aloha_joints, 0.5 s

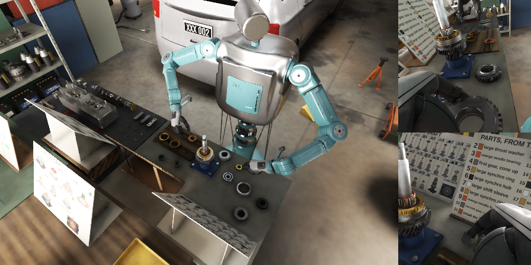R joints 16 66 -38 124 50 -37 54, 402 -200 131, -6 52 -85, 99 11 0, 32, tips 15 14 124, 15 79 125, 6 43 74. L joints 25 51 -37 97 94 -67 -33, 359 209 68, -39 -22 -89, -50 87 0, 81, tips 15 0 125, 24 -97 127, 6 -95 125. Torso joints 348. Base. Camera 1075 396 1105, -54 -40 -74, -56 83 -4
[0.432, 0.883, -0.651, 1.698, 1.642, -1.161, -0.580, 0.84, 0.015, 0.000, 0.125, 0.024, -0.097, 0.127, 0.006, -0.095, 0.125, 0.283, 1.146, -0.655, 2.163, 0.872, -0.648, 0.943, 0.33, 0.015, 0.014, 0.124, 0.015, 0.079, 0.125, 0.006, 0.043, 0.074, 0.348, 0.000, 0.000, 0.000]

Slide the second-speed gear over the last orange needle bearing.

[0.608, 0.866, -0.630, 1.902, 1.547, -1.195, -0.113, 0.69, 0.017, -0.041, 0.121, 0.023, -0.079, 0.129, 0.006, -0.072, 0.122, 0.282, 1.146, -0.655, 2.162, 0.872, -0.646, 0.943, 0.33, 0.015, 0.014, 0.125, 0.015, 0.079, 0.125, 0.006, 0.044, 0.074, 0.348, 0.000, 0.000, 0.000]
